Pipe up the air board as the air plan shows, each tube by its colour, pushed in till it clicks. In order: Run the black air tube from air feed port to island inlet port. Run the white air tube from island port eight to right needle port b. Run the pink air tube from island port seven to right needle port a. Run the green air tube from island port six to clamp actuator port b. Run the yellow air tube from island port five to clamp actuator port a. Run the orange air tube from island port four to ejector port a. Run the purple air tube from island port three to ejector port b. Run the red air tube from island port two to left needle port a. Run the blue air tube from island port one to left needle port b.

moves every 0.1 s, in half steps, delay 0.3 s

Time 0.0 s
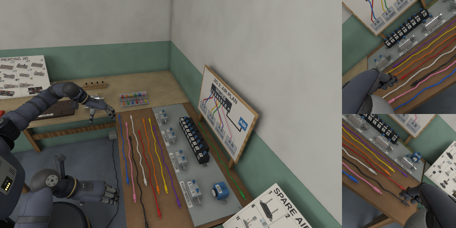C538 R436668334500600500596500529096t515488623i521606624m504606625r487607622l472604602e407650252 L412661440500600500404500471096t515512623i521394624m504394625r487393622l472396602e337647485

hold
Lm500502500
Li498500500m500519499r500511501l500502501
Li496500500m500544485r500542494l502524507
Li495500500m501554462r502563467l506554496
Lm502539457r503548448l507560467
Li498500500m501515471l504536455
Ll501509467
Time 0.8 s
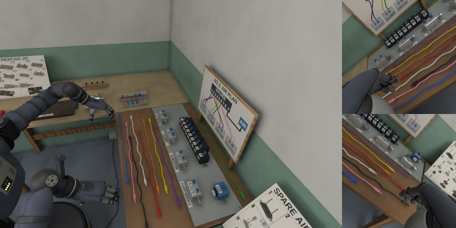C538 R436668334500600500596500529096t515488623i521606624m504606625r487607622l472604602e407650252 L412661440500600500404500471090t515512623i519394624m504419622r487412622l472404606e337647485

Lm501501494l500499486
Lm501500496r500500495l501499494
Rm500498500
Ri498500500m500481499r500489501l500498501 Lm500500499r500500498
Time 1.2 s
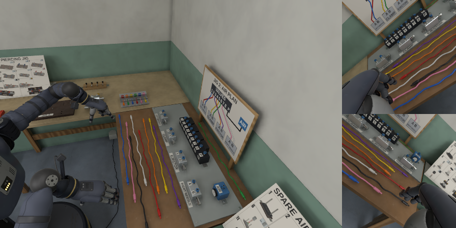C538 R436668334500600500596500529096t515488623i521606624m504606625r487607622l472604602e407650252 L412661440500600500404500471072t515512623i515395624m506456579r490460571l478462565e337647485

Ri496500500m500456485r500458494l502476507 Lr500500499
Ri495500500m502446462r502437467l506446496
Rm502461457r503452448l507440467
Ri498500500m502484471l504464455
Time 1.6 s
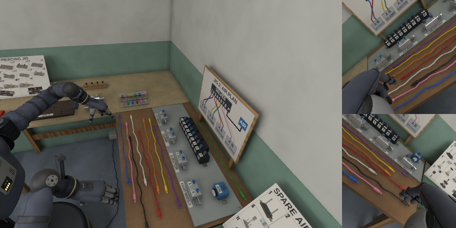C538 R436668334500600500596500529096t515488623i521606624m504600625r487604622l472604603e407650252 L412661440500600500404500471072t515512623i515394624m506456575r490460566l479461559e337647485

Rl501491467
Rm500499494l500501488
Rm500500495r500500495l501501495
R500498500l501501496 L500498500
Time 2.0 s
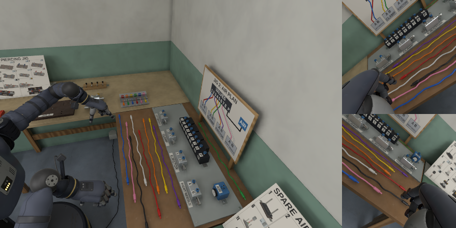C538 R436668334500600500596500529071t515488623i516604624m506544581r490540574l479537575e407650252 L412661440500600500404500471072t515512623i515394624m506456575r490460566l479461559e337647485

R500490500r500500498l501500498e500492500 L500490500e500492500
R500482500r500500499l500500499e500480500 L500480500e500480500
R500472500e500472500 L498472499e500472500
R498466499e500466500 L498466499e500466500
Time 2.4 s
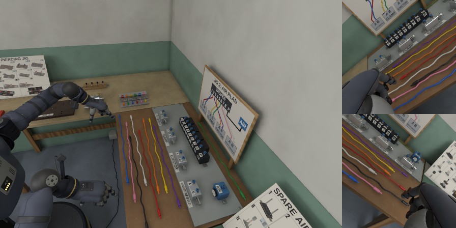C538 R436667334500600500596500529072t515488623i515606624m506543574r490540567l479539560e407650252 L412661440500600500404500471072t515512623i515394624m506456575r490460566l479461559e337647485

R498458499e500460500 L500458500e500460500
R500450500e501456502 L500450500e502456499
R500452500e501458502 L500452500e502458499
R500458500e502460501 L500458500e502460501
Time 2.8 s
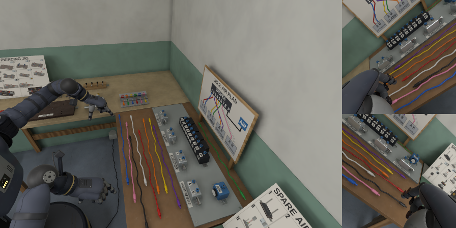C538 R436662334500600500596500529072t515488623i515606624m506543574r490540566l479539560e407645252 L412656440500600500404500471072t515512623i515394624m506456575r490460566l479461559e337642485

R500460500e500460500 L500462500e500460500
R500460500e500458500 L500462500e500460500
R500456500e500456500 L500456500e500456500
R500454500e500454500 L500454500e500454500
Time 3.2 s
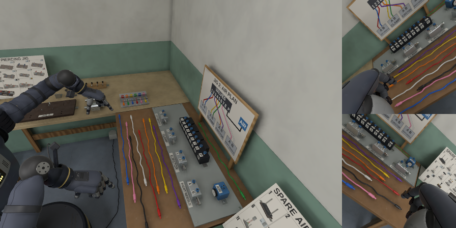C538 R436652334500600500596500529072t515488623i515606624m506543574r490540566l479539560e407635253 L412645440500600500404500471072t515512623i515394624m506456575r490460566l479461559e337632484

R500454500e500454500 L500454500e500454500
R500456500e500456500 L500456500e500456500
R500458500e500458500 L500458500e500456500
R500458500e500456500 L498458499e500456500
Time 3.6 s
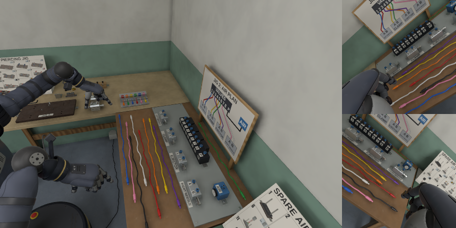C538 R436642334500600500596500529072t515488623i515606624m506543574r490540566l479539560e407626253 L412636440500600500404500471072t515512623i515394624m506456575r490460566l479461559e337623484

R500452500e500454500 L498452499e500454500
R500454500e500456500 L500454500e500456500
R498460499e500460500 L500460500e500460500
R500460500e500458500 L500462500e500460500
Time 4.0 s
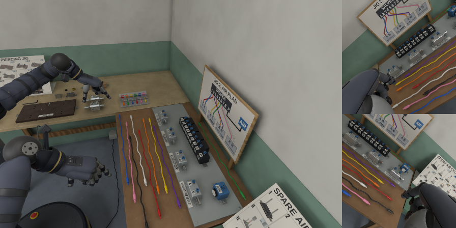C538 R436633334500600500596500529072t515488623i515606624m506543574r490540566l479539560e407616253 L412627440500600500404500471072t515512623i515394624m506456575r490460566l479461559e337613484

R500454500e500454500 L500456500e500454500
R500452500e500454500 L500452500e500452500
R498452499e500454500 L498452499e500452500
R500456500e500454500 L498454499e500454500
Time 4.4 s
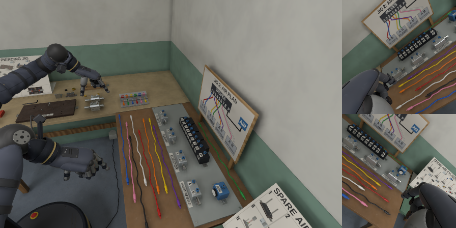C538 R436623334500600500596500529072t515488623i515606624m506543574r490540566l479539560e407607253 L412617440500600500404500471072t515512623i515394624m506456575r490460566l479461559e337604484

R500456500e500454500 L500456500e500456500
R500454500e500454500 L500454500e500454500
R500454500e500454500 L500454500e500454500
R500458500e499456498 L500458500e500456500
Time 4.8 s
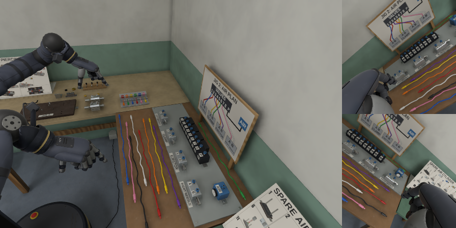C538 R436613334500600500596500529072t515488623i515606624m506543574r490540566l479539560e407597253 L412607440500600500404500471072t515512623i515394624m506456575r490460566l479461559e337594484

R500466500e499460498 L500466500e498460501
R500476500e499470498 L500476500e498468501
R500484500e499482498 L500484500e498480501
L500492500
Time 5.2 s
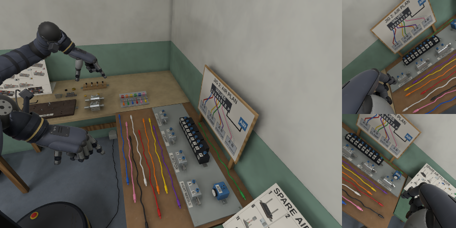C538 R436605334500600500596500529072t515488623i515606624m506543574r490540566l479539560e407587253 L412598440500600500404500471072t515512623i515394624m506456575r490460566l479461559e337584484

hold
hold
hold
hold
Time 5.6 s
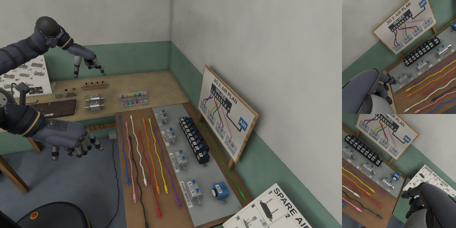C538 R436600334500600500596500529072t515488623i515606624m506543574r490540566l479539560e407582252 L412594440500600500404500471072t515512623i515394624m506456575r490460566l479461559e336580485

B501500502
B504500510
R500500500 B509500523
L501500504 B515500536
B520501548
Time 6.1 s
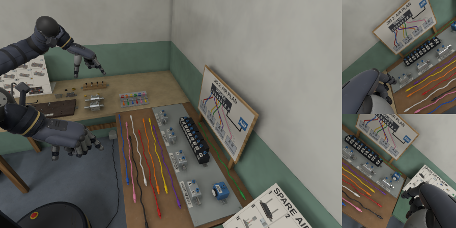C538 R436600334500600500596500529072t515488623i515606624m506543574r490540566l479539560e407582252 L412594440500600500404500471072t515512623i515394624m506456575r490460566l479461559e336580485

R504500507 L502502507 B524501558
R500500506 B527502565
B530502570
L498500501 B531502574
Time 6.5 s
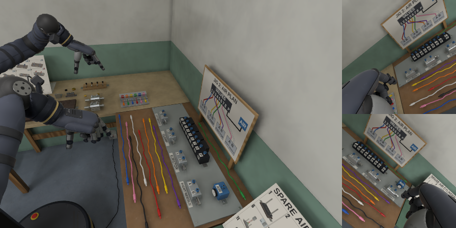C538 R442600349500600500593500538072t515488623i515606624m506543574r490540566l479539560e421582265 L408593451500600500408500462072t515512623i515394624m506456575r490460566l479461559e328579489

R499500502 B532502576
B532502576
B531502573
B528502568
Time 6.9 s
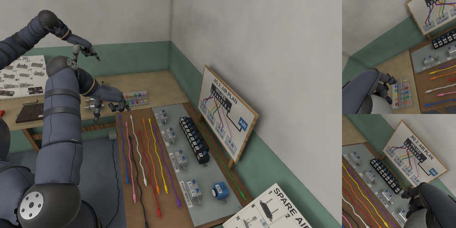C538 R451600382500600500583500556072t515488623i515606624m506543574r490540566l479539560e448582295 L396594475500600500417500444072t515512623i515394624m506456575r490460566l479461559e310580495

B525502561
B522501552
B518501541
R501498496 L501498496 B513501530
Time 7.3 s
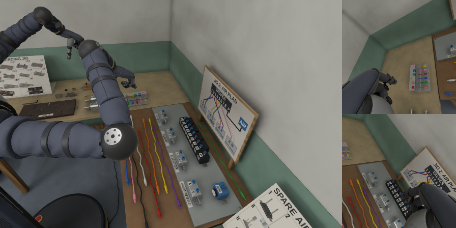C538 R452600419500600500568500573072t515488623i515606624m506543574r490540566l479539560e469582333 L378594498500600500432500427072t515512623i515394624m506456575r490460566l479461559e290580498

L503498497 B507501517
R502498492 L503498495 B505501505
R500498492 B513501500
B528500499
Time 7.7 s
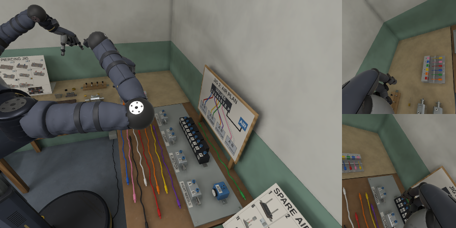C538 R449600440500600500558500582072t515488623i515606624m506543574r490540566l479539560e477582357 L365594509500600500442500418072t515512623i515394624m506456575r490460566l479461559e278580497

B542500497
B550500497
B551500498
B544500498
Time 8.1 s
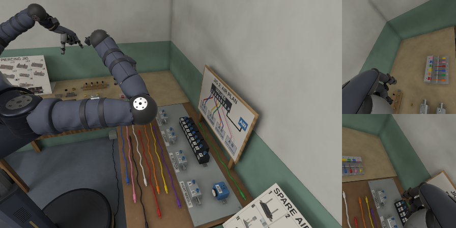C538 R450599443500600501557499582072t515488623i515606624m506543574r490540566l479539560e480582364 L365593510500600501443501418072t515512623i515394624m506456575r490460566l479461559e281580502

B531500499
B515500499
B509500492
B517500478
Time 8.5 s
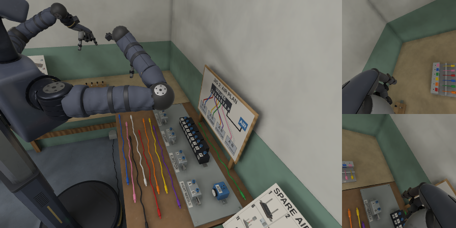C538 R465601464500600499557501582072t515488623i515606624m506543574r490540566l479539560e492583380 L381595532500600499443499418072t515512623i515394624m506456575r490460566l479461559e293580519

R501498496 L501498498 B531499461
B542498445
L522510516 B549497436
R512506503 L514504504 B552497433
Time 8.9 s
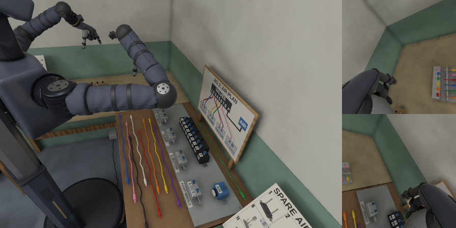C538 R468599464500600500559500581072t515488623i515606624m506543574r490540566l479539560e496582382 L385593534500600500441500419072t515512623i515394624m506456575r490460566l479461559e301580526

L500496492 B551497435
B544498442
B534498454
R496498501 L494498500 B522499470
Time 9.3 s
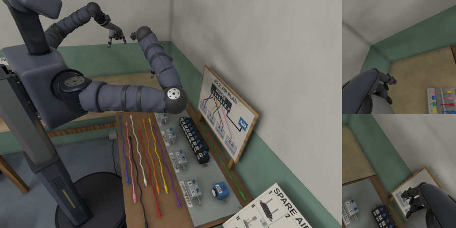C538 R491600461500600500571500570072t515488623i515606624m506543574r490540566l479539560e504583372 L421594543500600499429500430072t515512623i515394624m506456575r490460566l479461559e338580549

B510500488
R489496501 L488496499
R488494499
hold
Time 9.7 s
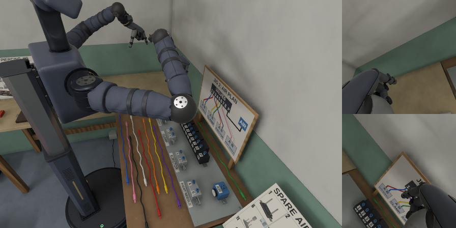C538 R512600451499600500582500557072t515488623i515606624m506543574r490540566l479539560e508583363 L456594543499600500418499443072t515512623i515394624m506456575r490460566l479461559e369579562

hold
hold
hold
hold
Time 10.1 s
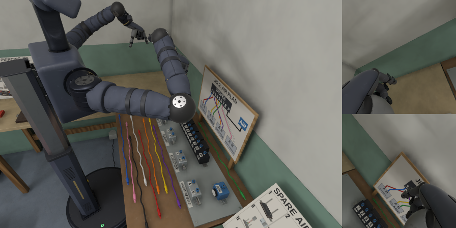C538 R510599451500600500582500557072t515488623i515606624m506543574r490540566l479539560e509582364 L454593543500600500418500443072t515512623i515394624m506456575r490460566l479461559e369579563

hold
hold
hold
L504504501
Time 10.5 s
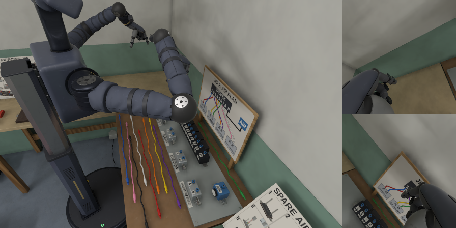C538 R511600451500600500582500557072t515488623i515606624m506543574r490540566l479539560e509583364 L455594544500600500418500443072t515512623i515394624m506456575r490460566l479461559e369580563

L506510500502500501500
L508518500
L511526499503502503500e515516500
L517536498505504503500e521526499
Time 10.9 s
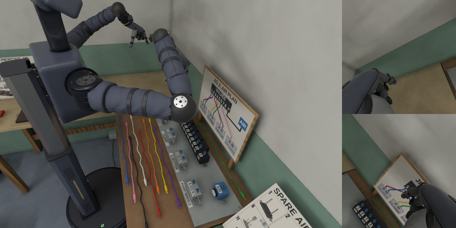C538 R511600451500600500582500557072t515488623i515606624m506543574r490540566l479539560e509582364 L455594544500600500418500443072t515512623i515394624m506456575r490460566l479461559e369580563

L521546498505504503500e521532499
Re500500500 L524554494507504504500e523534498
L525562492507504504500e528540495
L526570488508506502500e527550493
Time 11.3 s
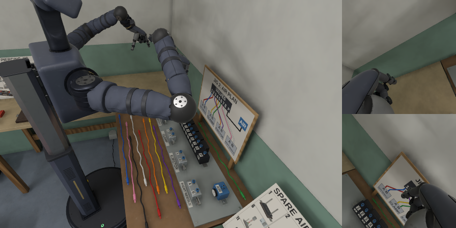C538 R511600451500600500582500557072t515488623i515606624m506543574r490540566l479539560e509582364 L458599544498600503417500444072t515512623i515394624m506456575r490460566l479461559e372583563

L527578485510506503500e525558492
L527584478510506503500e528562487
L524592471508508502500e528572483
L522594465508510502500e523580477
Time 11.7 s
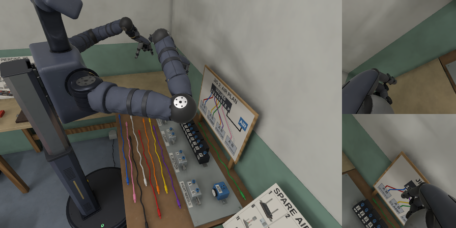C538 R511600451500600500582500557072t515488623i515606624m506543574r490540566l479539560e509583364 L463613542495600508415500447072t515512623i515394624m506456575r490460566l479461559e378592562

L517598459506510502500e518584472
L513598452506508500500e513588466
L507600444505508497500e507594458
L501598436505508497500e499596452
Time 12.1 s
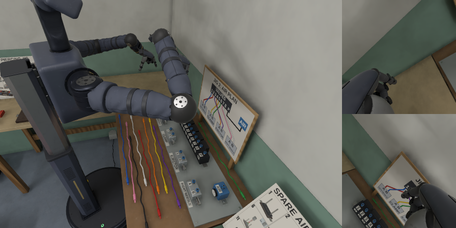C538 R511600451500600500582500557072t515488623i515606624m506543574r490540566l479539560e509583364 L469632537494599514412501452072t515512623i515394624m506456575r490460566l479461559e383607558

L495596432503508497500e492596444
L489590427501506496500e484596436
L482584422501504496500e476594427
L476576421500502494500e470588421
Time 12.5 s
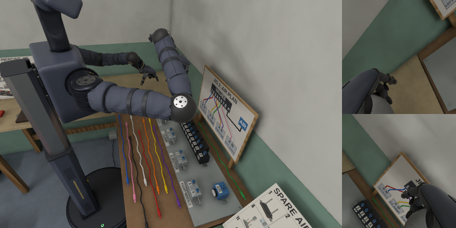C538 R511600451500600500582500557072t515488623i515606624m506543574r490540566l479539560e509582364 L471651527495598518410503457072t515512623i515394624m506456575r490460566l479461559e385627550

L471568422500500494500e460582417
L465560422499498496500e456574411
L461552423499496496500e450564408
L458544426499494496500e445556406
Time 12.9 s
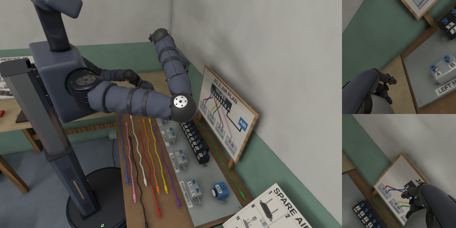C538 R511600451500600500582500557072t515488623i515606624m506543574r490540566l479539560e509582364 L468672509499598518408507461072t515512623i515394624m506456575r490460566l479461559e381647534

L456536432499492496500e441546403
L454528440499490498500e441536403
L453522446498490499500e441526405
L451518450500488500500e442518408
